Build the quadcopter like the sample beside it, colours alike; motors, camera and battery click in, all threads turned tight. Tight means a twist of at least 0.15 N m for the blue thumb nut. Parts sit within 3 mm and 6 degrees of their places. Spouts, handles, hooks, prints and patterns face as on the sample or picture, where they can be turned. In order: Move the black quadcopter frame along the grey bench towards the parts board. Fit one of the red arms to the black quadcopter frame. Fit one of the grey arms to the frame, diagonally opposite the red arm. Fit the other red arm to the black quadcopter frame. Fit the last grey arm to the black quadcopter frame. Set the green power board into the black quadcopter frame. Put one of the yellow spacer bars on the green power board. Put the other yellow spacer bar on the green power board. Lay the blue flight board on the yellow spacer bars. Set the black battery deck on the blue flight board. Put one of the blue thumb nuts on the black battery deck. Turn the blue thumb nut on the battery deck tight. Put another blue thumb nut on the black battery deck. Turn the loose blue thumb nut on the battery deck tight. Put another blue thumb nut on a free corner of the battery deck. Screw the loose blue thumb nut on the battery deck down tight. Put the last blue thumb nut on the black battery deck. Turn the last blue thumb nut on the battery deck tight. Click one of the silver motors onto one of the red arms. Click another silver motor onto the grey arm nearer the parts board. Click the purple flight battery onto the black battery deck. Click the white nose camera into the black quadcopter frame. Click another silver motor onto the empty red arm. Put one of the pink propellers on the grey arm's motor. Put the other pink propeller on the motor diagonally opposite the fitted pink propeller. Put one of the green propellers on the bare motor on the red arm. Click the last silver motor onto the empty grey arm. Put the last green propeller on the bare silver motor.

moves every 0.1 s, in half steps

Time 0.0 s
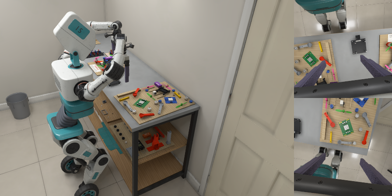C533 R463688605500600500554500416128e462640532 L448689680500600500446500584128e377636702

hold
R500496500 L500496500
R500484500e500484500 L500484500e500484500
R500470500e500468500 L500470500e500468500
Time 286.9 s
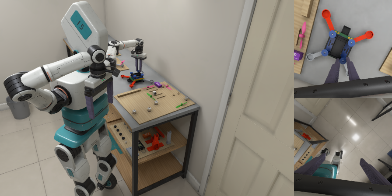C533 R453658469500600500454500411128e390610433 L487738732500600500413500549024e440662674

L500500500500500500510
L500500500500500500508
hold
hold
hold
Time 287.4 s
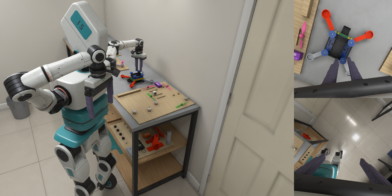C533 R453658469500600500454500411128e390610433 L487738732500600500413500549032e440662674

hold
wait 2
L500498500500454500500
L502498499500408500500
L502498499500392500500
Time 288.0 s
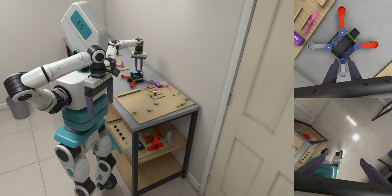C533 R453658469500600500454500411128e390610433 L488737732500600500400500507032e440661674

L500500500500392500500e500496500
L500500500500390500500
L500500500500390500500
L500500500500392500500e500498500
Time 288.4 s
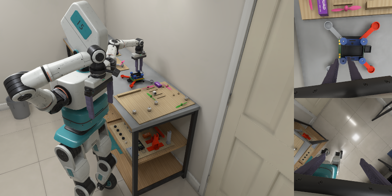C533 R453658469500600500454500411128e390610433 L488737732500600500427500432032e441659674

L500500500500392500500
L500500500500390500500
L500500500500390500500
L500500500500390500500e499498498
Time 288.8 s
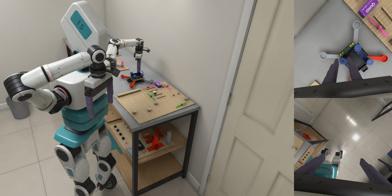C533 R453658469500600500454500411128e390610433 L488737732500600500500500400032e441658674

L500500500500390500500
L500500500500392500500
L500500500500392500500
L500500500502390499500e496496501
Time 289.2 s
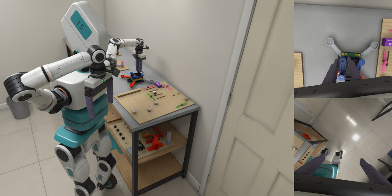C533 R453658469500600500454500411128e390610433 L488737732500600500573500432032e442657674

L500500500500390500500
L500500500500392500500
L500500500500392500500
L500500500500390500500
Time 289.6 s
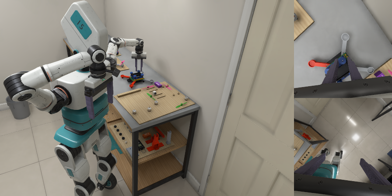C533 R453658469500600500454500411128e390609433 L488737732500600500600500508032e442655674

L498500501500390500500e502494499
L500500500500390500500
L500500500500390500500
L500500500500392500500
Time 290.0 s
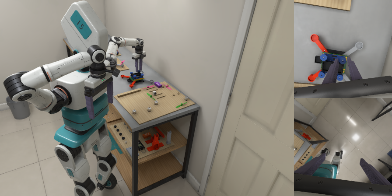C533 R453658469500600500454500411128e390610433 L488737732500600500562500579032e443653673

L500500500500392500500e504494499
L500500500500390500500
L500500500500390500500
L500500500500392500500
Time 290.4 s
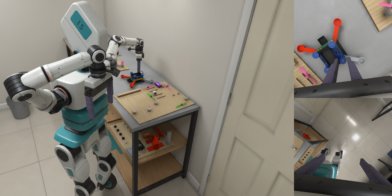C533 R453658469500600500454500411128e390610433 L487737732500600500485500599032e444651673

L502502499500400500500
L502502499500436500500
hold
Le494508502
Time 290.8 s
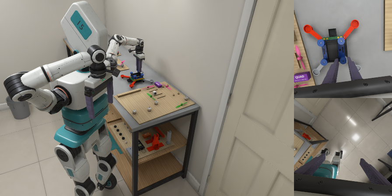C533 R453658469500600500454500411128e390610433 L488738732500600500449499586032e446649673

L500500500499500498500
hold
hold
L500500500500500500468
hold
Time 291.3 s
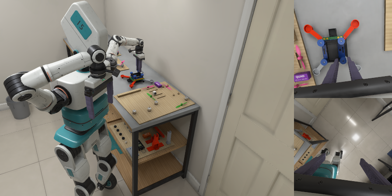C533 R453658469500600500454500411128e390610433 L488738732500600500448500586032e445650673

hold
hold
hold
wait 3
L500504500500518500500
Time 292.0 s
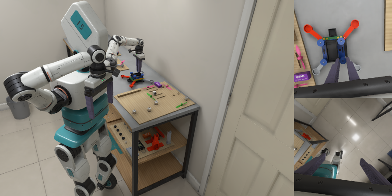C533 R453658469500600500454500411128e390610433 L488738732500600500448500586024e445650673

L500508500500538500500
L500508500500568500500
L500508500501598502500
L500508500501610502500
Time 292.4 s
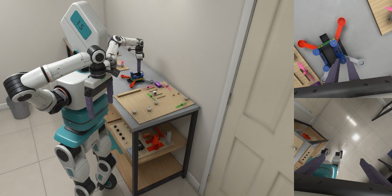C533 R453658469500600500454500411128e390610433 L488738732500600500484500599024e445651673

L499508498500612500500
L499508498500612500500e489514502
L500508500501614502500e491514501
L500508500500614500500e490516500
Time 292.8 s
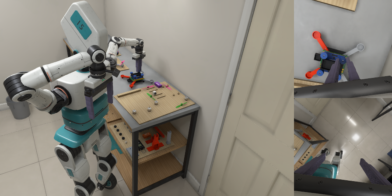C533 R453658469500600500454500411128e390610433 L488738732500600500562500578024e443654673

L500508500500614500500
L498508501500612500500
L498508501500612500500
L498508501500612500500
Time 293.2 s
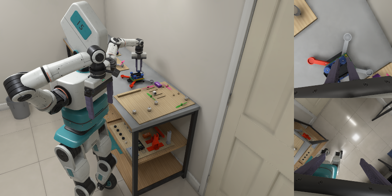C533 R453658469500600500454500411128e390610433 L487738731500600500600500506024e442656674

L500508500500614500500e490514500
L500508500500614500500e490514500
L498508501500612500500e493512500
L498508501500612500500e496510501
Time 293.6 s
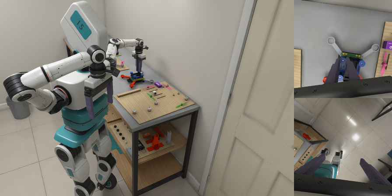C533 R453658469500600500454500411128e390610433 L487738732500600500564500423024e441658674

L500508500500612500500e496510501
L500508500500612500500e496510501
L500508500500614500500e498508501
L500508500500614500500e498508501
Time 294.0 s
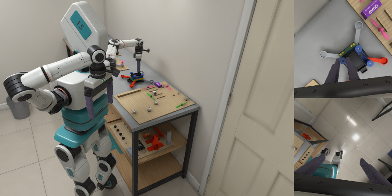C533 R453658469500600500454500411128e390610433 L487738732500600500485500401024e440659674

L500508500500612500500e498510501
L500508500500612500500e498512501
L500508500500614500500
L500508500500614500500
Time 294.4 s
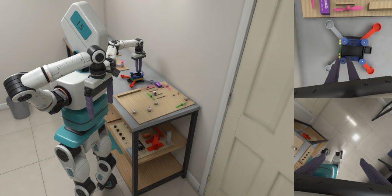C533 R453658469500600500454500411128e390610433 L487738732500600500417500445024e440661674

L500508500500612500500
L500508500500612500500
L500508500500608500500
L500504500500584500500
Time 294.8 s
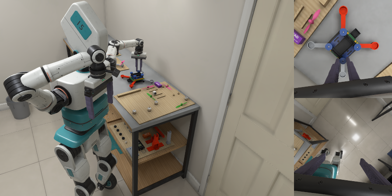C533 R453658469500600500454500411128e390610433 L487738732500600500401500514024e441661674

L500502500500554500500e494506499
L500500500500526500500
hold
L500500500500502500500
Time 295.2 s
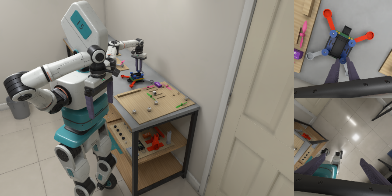C533 R453658469500600500454500411128e390609433 L488738732500600500411500546024e440662674

hold
L500500500500500500510
L500500500500500500508
hold
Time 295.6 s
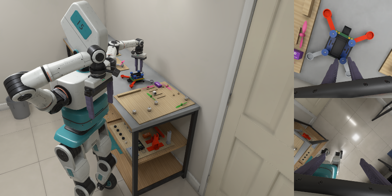C533 R453658469500600500454500411128e390610433 L488738732500600500412500547034e440662674

hold
hold
hold
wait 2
L500500500500454500500
